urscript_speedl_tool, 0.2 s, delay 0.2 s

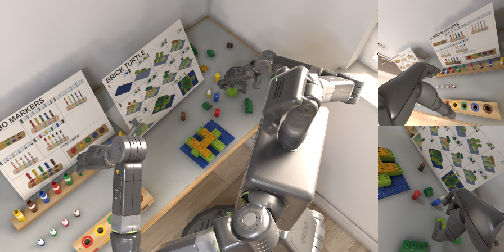R 227 1378 1038, 0 100 -2, -97 1 23, 26, tips 16 18 106, 16 76 108, 6 43 74, -10 41 66, -21 39 60. L -211 1119 555, 0 100 0, 95 0 -32, 96, tips 15 12 123, 21 -106 124, 4 -106 125, -13 -107 122, -28 -104 102. Base. Camera 1455, 3 85 53, 100 -4 0

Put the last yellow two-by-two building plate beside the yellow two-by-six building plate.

speedl(in_tool([-0.187, 0.180, 0.032, -0.03, -0.01, 0.46]), a=5) # right
rq_move(186) # right
set_thumb([0.000, 0.000, 0.000]) # right
set_index([0.000, 0.000, 0.000]) # right
set_middle([0.000, 0.000, 0.000]) # right
set_ring([0.000, 0.000, 0.000]) # right
set_little([0.000, 0.000, 0.000]) # right
speedl(in_tool([0.002, -0.001, 0.000, 0.00, 0.00, 0.00]), a=5) # left
rq_move(0) # left
set_thumb([0.000, 0.000, 0.000]) # left
set_index([0.000, 0.000, 0.000]) # left
set_middle([0.000, 0.000, 0.000]) # left
set_ring([0.000, 0.000, 0.000]) # left
set_little([0.000, 0.000, 0.000]) # left
set_base([0.000, 0.000, 0.00])
